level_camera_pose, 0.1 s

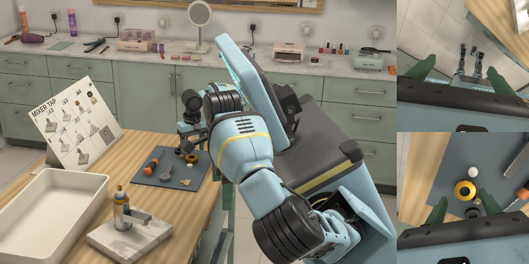R -33 902 1661, 0 100 0, -89 0 -46, 68. L 47 614 932, 0 100 0, -16 0 99, 110. Base. Camera 1825, -1 45 90, 100 1 0
R492725665500600500411500454068 L512653483500600500484500599110 B500500500

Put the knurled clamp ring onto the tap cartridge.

R491726665499600499414499449068
